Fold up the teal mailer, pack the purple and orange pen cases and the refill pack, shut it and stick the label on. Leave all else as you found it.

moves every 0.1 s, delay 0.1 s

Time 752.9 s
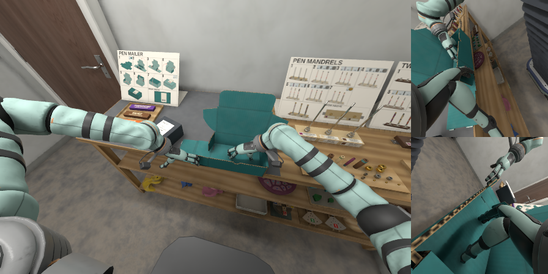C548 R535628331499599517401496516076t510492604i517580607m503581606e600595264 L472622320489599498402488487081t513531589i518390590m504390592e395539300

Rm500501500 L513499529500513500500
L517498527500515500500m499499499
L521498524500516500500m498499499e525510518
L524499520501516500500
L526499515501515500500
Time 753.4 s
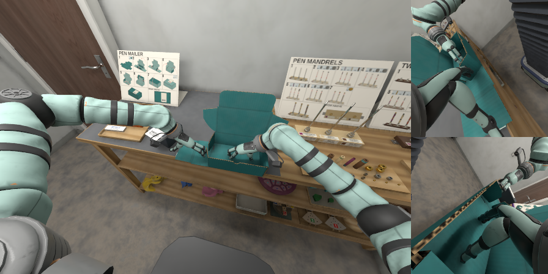C548 R535628331499599517401496516076t510492604i517580607m503582606e600595264 L480622335488599501402488514081t513531589i518390590m504390591e406544308

Rt502513503m500499500 L526499510500514500500
L526499505500513500500
L524500499501513500500
Rt502512503 L521500493501513500500
L517499490500511500500
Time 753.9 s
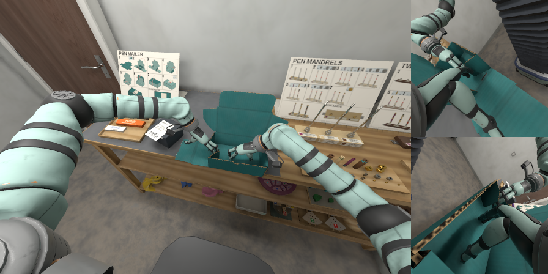C548 R535628331499599517401496516076t510492604i517580607m503581606e600595264 L493622339489599504409488540081t513531589i518391590m503389591e420550315

Rt502511503 L511499491500507500500m501500500
Rt502510503i501499500m500501500 L504500496500502500500i500499499
L494500505500494500500
L483499512500487500500e487494496
Rt503511503i500498500m500500499 L475499510500485500500e478491492
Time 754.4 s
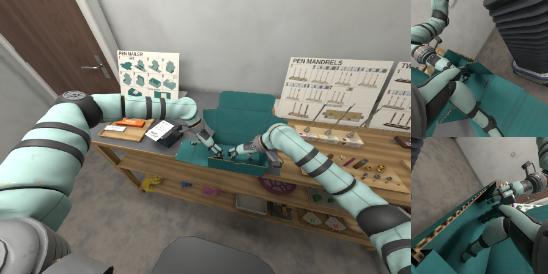C548 R535628331499599517401496516075t510493604i517580607m503581606e599595264 L496622337490599506412488547081t513531589i517390590m504389591e422551316

L470499503500483499500e471492488
L465501493499480494500
L462503486499478488500
L462505484498476485500
Rt503510503i501500500m500501501 L465505482498477484500
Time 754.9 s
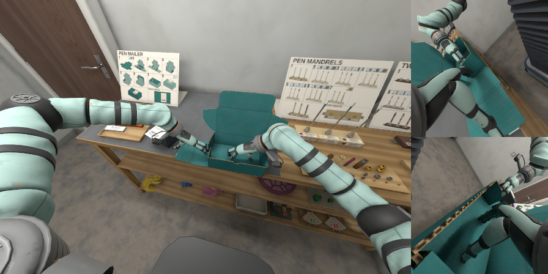C548 R535628331499599517401496516076t510492604i517579607m503581605e600595264 L479623336498600502401498513081t513531589i518390589m504389591e402547306

Rt503509503 L472509477501479482500
L481513473503480481500
Rt503511503i501499500m500499500 L489513475503484484500
Rt503514503i501497500m500498500 L494512479503488488500
Rt503515503 L496511481504490489500
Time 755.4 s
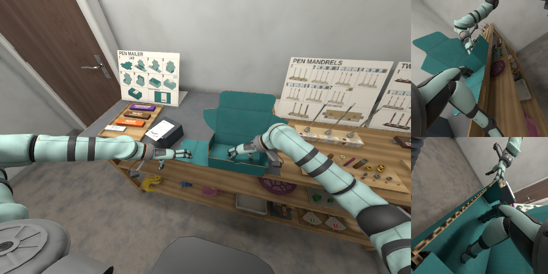C548 R535628331499599517401496516076t510492604i517579607m503582606e600595264 L466628324529595509408530475081t513531589i518390589m504389591e381554284

Rt503514503 L499517481504490486500
Ri501498500 L504527482506489483500
Rt503511503i501500500m500501500 L507537487508488483500
Rt503510503i501501500m500502500 L512548494508489484500e541602420
Rt503509503 L518547500508492486500e558586437
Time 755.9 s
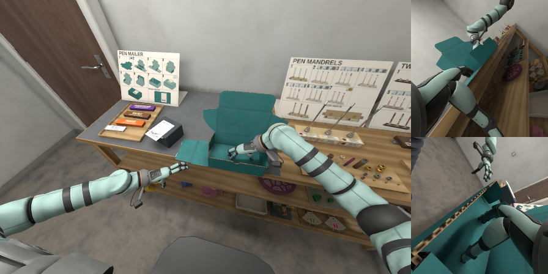C548 R535628332499599517401496516075t510492604i517579607m503581606e600595264 L467640315550583526427556462081t513531589i518390589m504389591e377588253

Ri501500500m500501500 L521528508506495490500e549552471
Rt503511503i501498500 L520509515503497494500e529526498
Rm500499500 L515498517501499498500
Rt503510502i501498500 L510494514
Rt503508502i501499500m500501500
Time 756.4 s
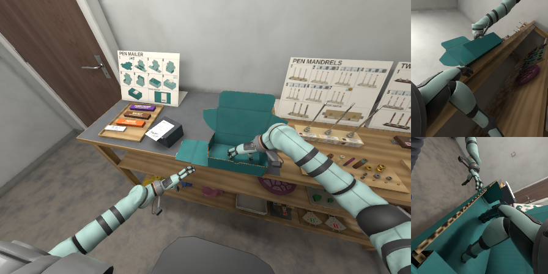C548 R535628332499599517401496516076t510493604i517581606m503582606e600595265 L476652320560570538441571462081t513531589i518390589m504389591e397615240

Rt503507502i501500500
Rt503506502i501501500
Rt503505502m500501500
Rt503504502i501502500m500501500 L501493501t500496504i500505504m500505504
Rt503505502i501501500 L501478501t500491507i500510508m500510508
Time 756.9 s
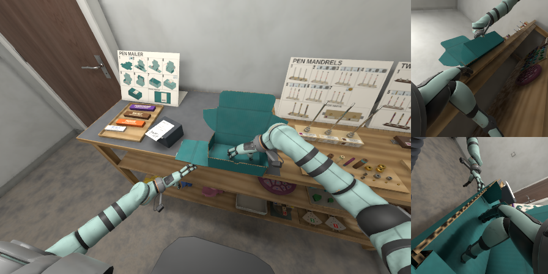C548 R535628332499599517401496516078t510492604i517581606m503583606e600595265 L477651321560571538440571462081t513531589i518390589m504389591e397614242

Rt503507502i501500500 L499466505500501501500t500489508i500511509m500512509
Rt503511503i501497501m500498500 L493463515499505502500t500491506i500511508m500511508
Rt503513503i501495501m500497500 L487463524497510504500i500513508m499511507
Ri501496501m500498500 L484459530496514507500t500496502i500513507m498510504e478454549
Rt503512503 L486456530496518510500t500495502i500515504m499511502e486453550
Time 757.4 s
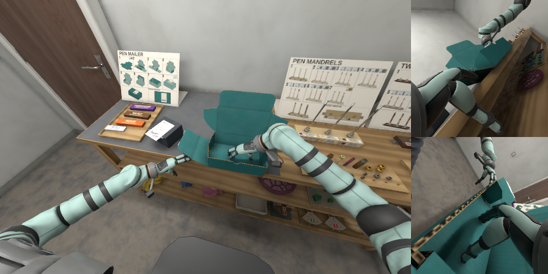C548 R535628332499599517401496516077t509492604i517582606m503582606e600595265 L472633328560574530433567467081t513519599i518407602m504409604e385601255

Rt503511503 L495456525496522512500t500494503i500507502m500504500
Rt503510503i501497501m500501500 L506459520496524513500t500493504i500503500m500504500
L517464517497524514500t500493504i500502500
L525469515499523514500t500490502
Rt503511503m501500500 L531474513500520513500t500494502i500504501m500502500
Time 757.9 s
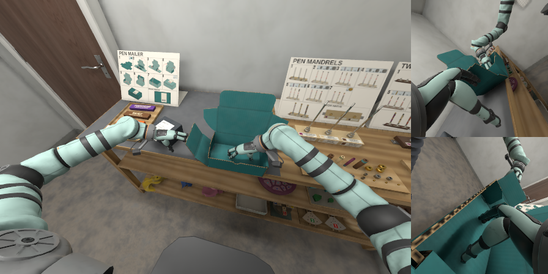C548 R535628331499599517401496516077t510492604i517582607m503582606e600595264 L474612339547588501412547498078t513510604i518419605m504419605e385578283

Rt503512503 L534478510501515511500t500483503i500512501m500506500
Ri501496501 L535482506501509509500t500472502i500520500m500509499
L534486502501505507500t500475501
L529490498501502505500t500510498i500488499m500492500
L523494496501500504500m500487500
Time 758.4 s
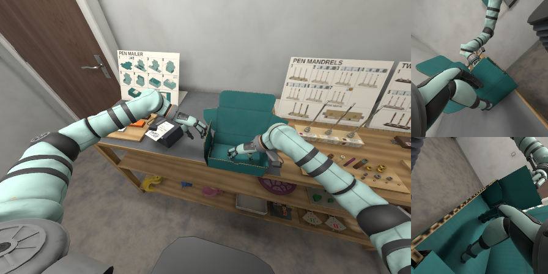C548 R535628331499599517401496517077t510492604i517581607m504582606e600595264 L491603342530595494406530518036t513481607i518437606m504429605e402571303

L521498496501500504500m499487500
L521502496501500504500t500508498m499492499
L520505496501500503500e512497508
L518506496501500503500
L515506497501500504500m500497500
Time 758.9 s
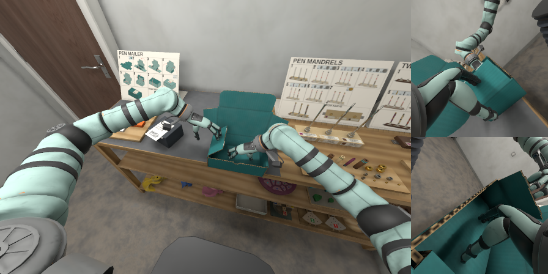C548 R535628331499599517401496517077t510492604i517581607m504582606e600595264 L501603339523597495404523518071t513502605i518420606m503417605e409569308

L511506498501500503500i500498499
L507504499500500502500i500499500
L503502500m501499501
L502501500500500501500i500501500m501500501
Lm501501501
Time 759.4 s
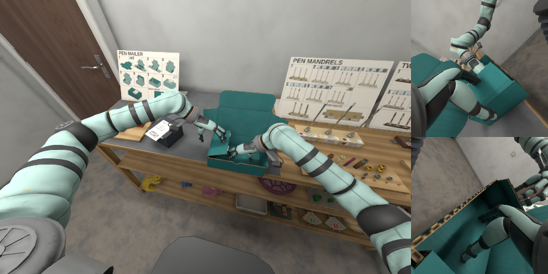C548 R535628331499599517401496517077t510492604i517581607m504582606e600595264 L505606339519598496404519518073t513502604i518418605m503416605e413568310

hold
Lm500502500
R504510500 L502502500500500501500t500495500i500505500m500503500
R507510499 L506506500501500504500i500506500m500504500
R509510499 L509510499501500506500t500495500i500506500m500505500
R510510499t503507502i500498500m499501500 L509513499501500507500t500495500i500506500m500505500
